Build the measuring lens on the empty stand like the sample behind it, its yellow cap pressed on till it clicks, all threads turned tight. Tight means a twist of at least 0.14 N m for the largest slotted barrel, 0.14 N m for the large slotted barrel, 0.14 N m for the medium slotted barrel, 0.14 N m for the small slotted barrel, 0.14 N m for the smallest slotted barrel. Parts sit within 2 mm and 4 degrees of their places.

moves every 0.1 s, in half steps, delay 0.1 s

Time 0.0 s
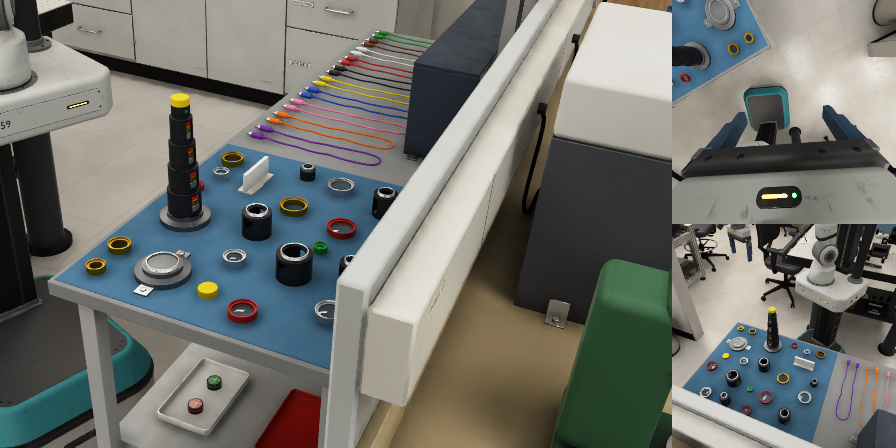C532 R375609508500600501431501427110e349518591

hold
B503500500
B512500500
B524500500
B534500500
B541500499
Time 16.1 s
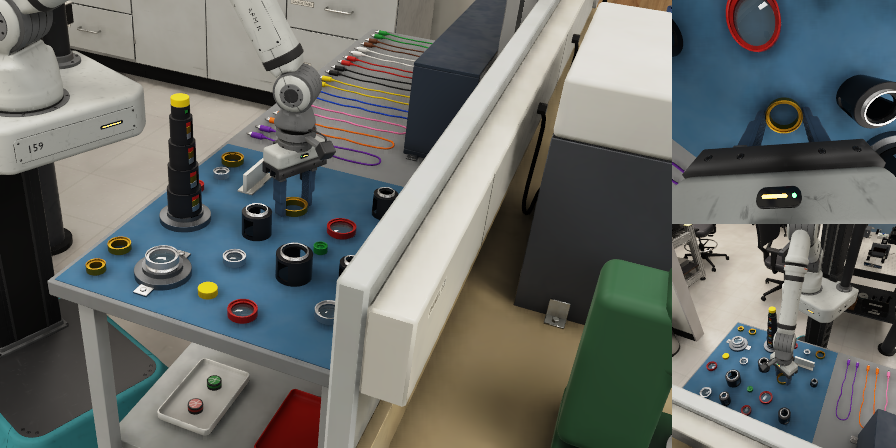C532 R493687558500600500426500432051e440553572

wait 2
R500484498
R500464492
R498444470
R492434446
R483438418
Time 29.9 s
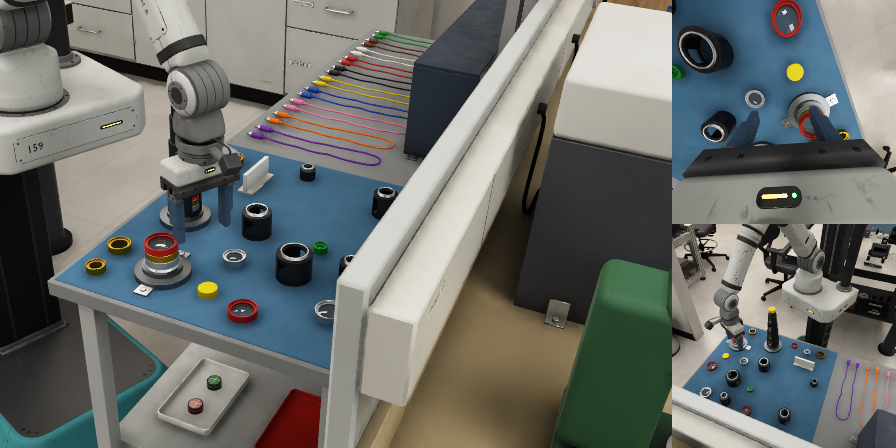C532 R463668506499600500426500432072e414541546

R618504505
R612510505
R602514505
R582516503
R558518504
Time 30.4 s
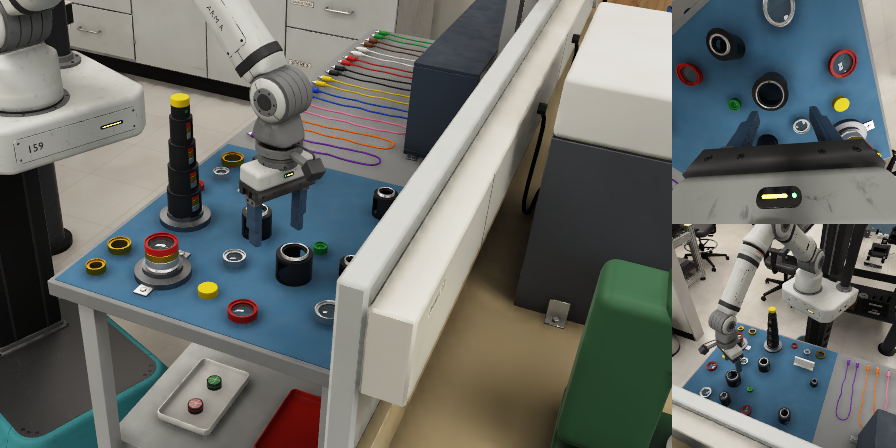C532 R490670508499600500426500432072e429552548

R532518502
R514516500
R502510500
R500504500
hold
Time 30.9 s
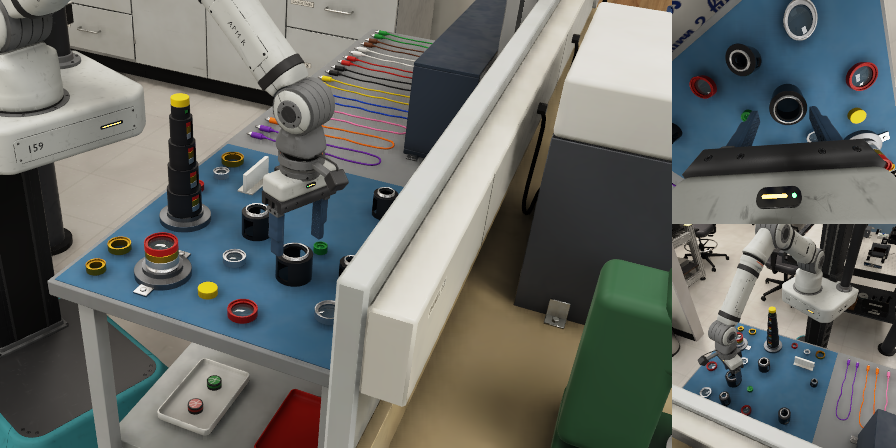C532 R497674508500600500426500432072e434559547

hold
R498500500
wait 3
R496512496
R494526492
R494540490
R498540494
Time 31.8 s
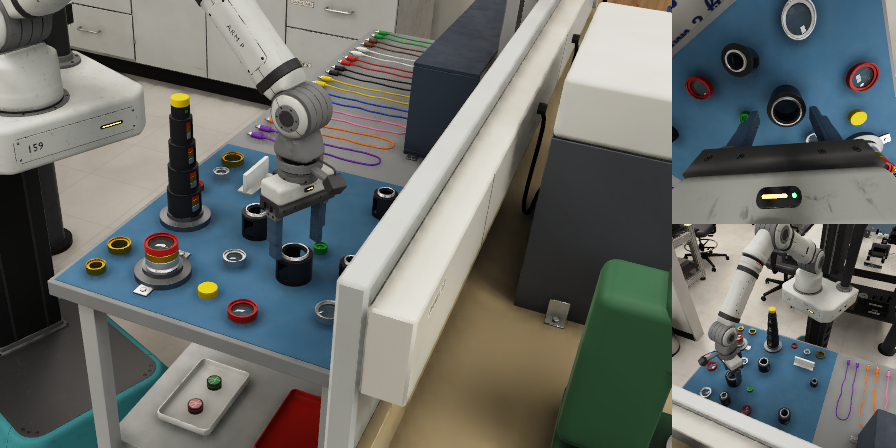C532 R496676508500600500426500432072e435560546

R498534498
R500522500
hold
R500502500
hold
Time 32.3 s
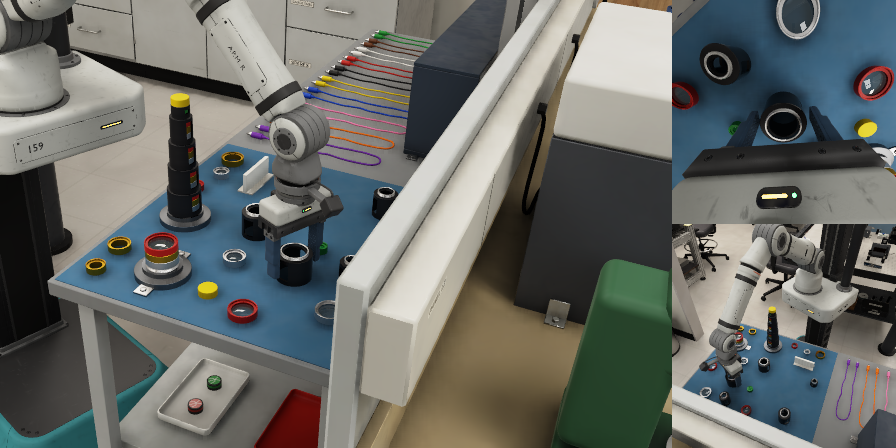C532 R496683507500600500426500432072e436564544

R500500500500500500475
R500500500
hold
hold
hold
hold
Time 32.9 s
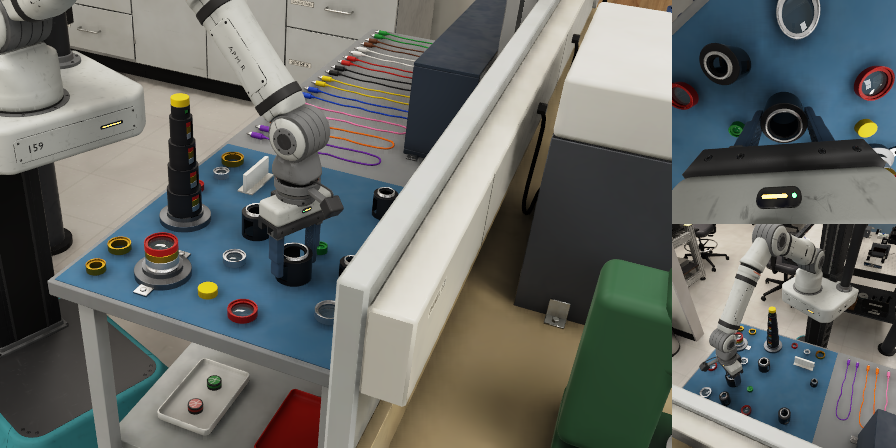C532 R496683507500600500426500432058e436564544

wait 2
R496486500
R488472500
R464460500
R440456500
R418452499
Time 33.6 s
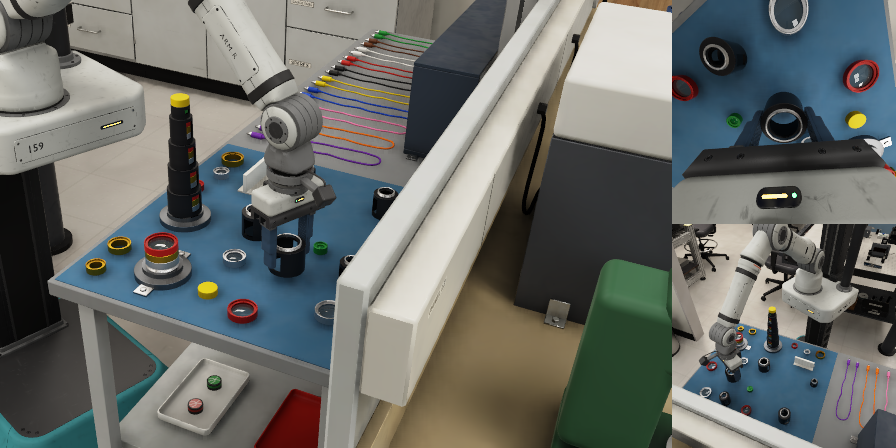C532 R491678507500600500426500432058e434560545

R404454499
R396458499500500500500
R394460499
R392464499
R394468499
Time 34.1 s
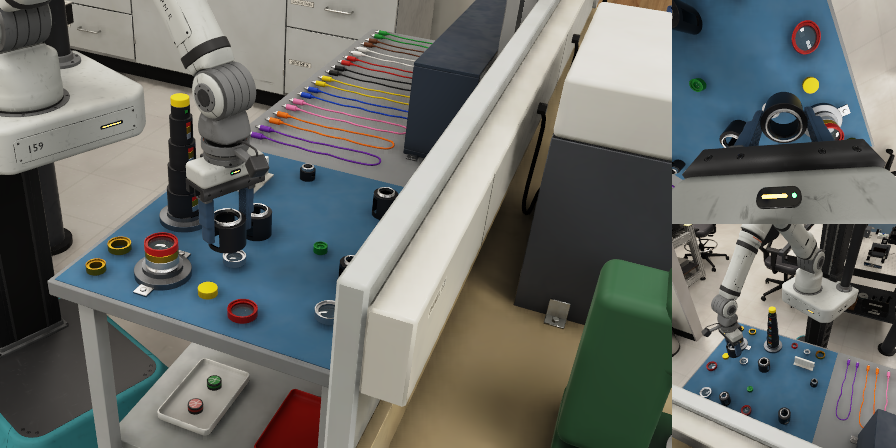C532 R467667505501600500426500432058e418544547

R402474499
R414482499
R436496500
R458506500
R480510500
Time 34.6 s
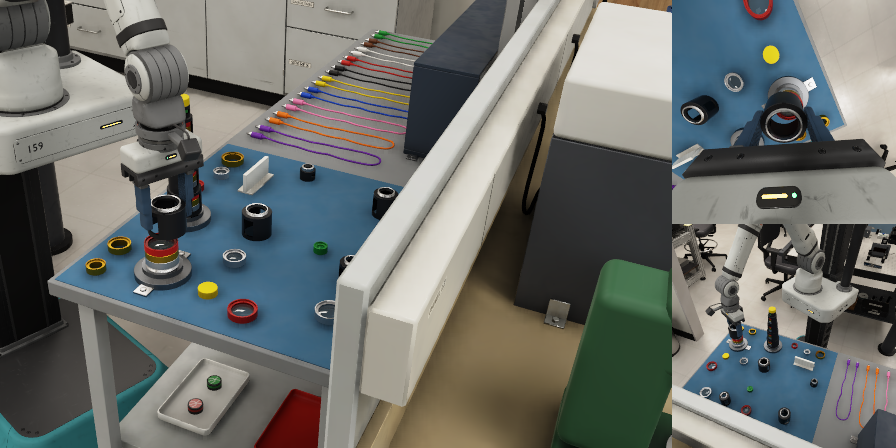C532 R446663504500600500426500432057e405534548

R492510500
hold
hold
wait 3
R500502500
R500506500
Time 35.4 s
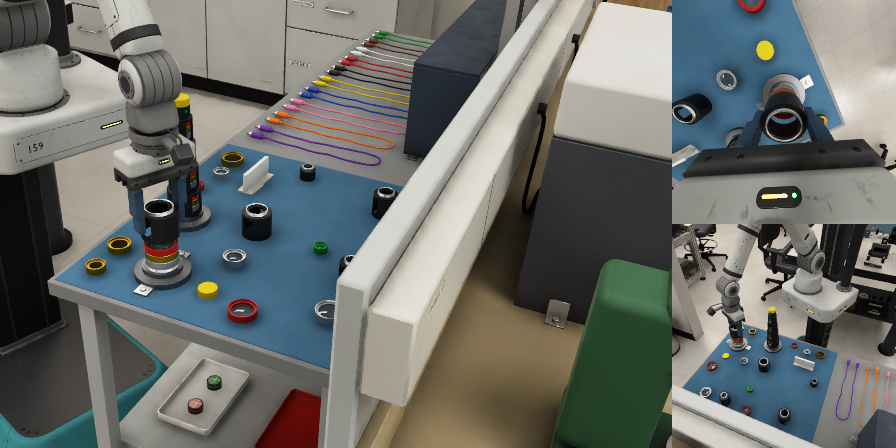C532 R444665504500600500426500432057e404535547

R500510500
R500512500
R500512500
R500510500
R500510500
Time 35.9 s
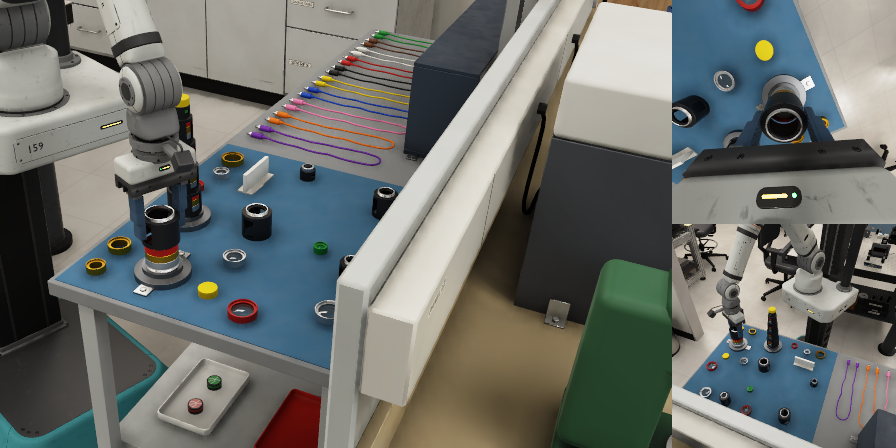C532 R444668504500600500426500432057e405536546

R500510500
R500510502
R500510500
R498510500
R498510500
